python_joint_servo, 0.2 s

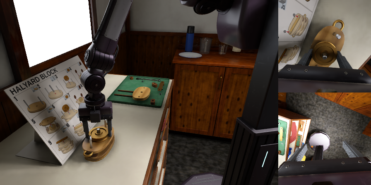R joints 137 34 -123 108 -76 35 156, 457 -165 1242, 0 0 -100, 0 -100 0, 110. L joints 43 116 -137 86 1 23 68, -70 651 922, 1 0 -100, -7 -100 0, 70. Torso joints 879. Base. Camera -689 613 1371, 89 -16 -42, -18 -98 0
right.servo_j([2.391, 0.601, -2.145, 1.877, -1.319, 0.605, 2.731])
right.gripper.move(0.110)
left.servo_j([0.756, 2.024, -2.383, 1.498, 0.011, 0.402, 1.184])
left.gripper.move(0.070)
torso.move(0.879)
base.move(0.000, 0.000, 0.000)

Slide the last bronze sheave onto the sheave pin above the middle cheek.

right.servo_j([2.391, 0.601, -2.145, 1.878, -1.319, 0.604, 2.731])
left.servo_j([0.770, 2.014, -2.402, 1.490, 0.019, 0.396, 1.189])
left.gripper.move(0.060)
